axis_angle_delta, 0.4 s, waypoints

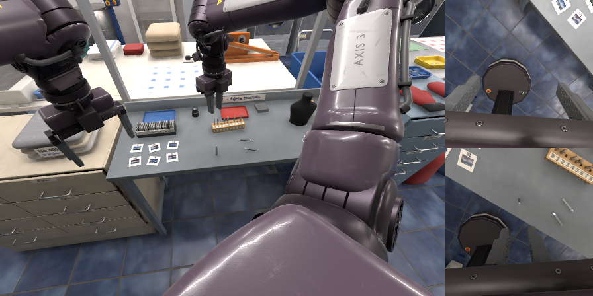R 488 -434 1111, 0 0 -100, -4 -100 0, 26. L 505 -90 1176, 0 0 -100, 0 -100 0, 110. Camera 110 -62 1488, 46 -49 -74, -73 -68 0

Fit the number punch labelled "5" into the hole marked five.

right position: 0.0 0.0 -9.8
left position: 0.0 0.0 -9.8
